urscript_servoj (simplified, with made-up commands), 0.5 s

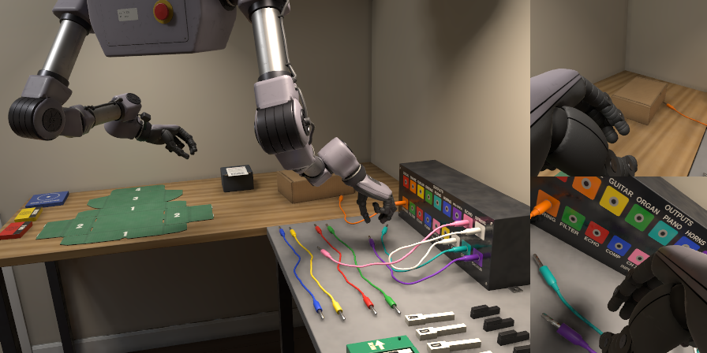R joints -34 15 97 -30 -52 94, 235 -437 94, 8 2 -100, 42 -91 2, 23, tips 15 28 124, 22 66 125, 5 66 125, -11 40 66, -27 38 59. L joints -43 5 135 51 -46 -11, 258 131 253, 11 -66 -75, -97 8 -21, 22, tips 15 -28 124, 22 -65 125, 5 -66 125, -11 -40 66, -27 -38 59. Torso joints 685. Base. Camera -987 -615 596, 89 36 -29, 36 -93 -6
right: servoj([-0.5911, 0.2540, 1.6930, -0.5282, -0.8990, 1.6324])
right: rq_move(195)
right: set_thumb([0.015, 0.028, 0.124])
right: set_index([0.022, 0.066, 0.125])
right: set_middle([0.005, 0.066, 0.125])
right: set_ring([-0.011, 0.040, 0.066])
right: set_little([-0.027, 0.038, 0.059])
left: servoj([-0.7577, 0.0914, 2.3488, 0.8983, -0.7988, -0.1973])
left: rq_move(196)
left: set_thumb([0.015, -0.028, 0.124])
left: set_index([0.022, -0.065, 0.125])
left: set_middle([0.005, -0.066, 0.125])
left: set_ring([-0.011, -0.040, 0.066])
left: set_little([-0.027, -0.038, 0.059])
set_torso([0.685])
set_base([0.000, 0.000, 0.0000])

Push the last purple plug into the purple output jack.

right: servoj([-0.5322, 0.2251, 1.5159, -0.6039, -0.7842, 1.6955])
right: rq_move(194)
right: set_ring([-0.012, 0.040, 0.066])
left: servoj([-0.7574, 0.0927, 2.3484, 0.8998, -0.7986, -0.1969])
left: set_thumb([0.014, -0.029, 0.125])
left: set_middle([0.005, -0.067, 0.125])
set_base([0.000, 0.000, -0.0002])
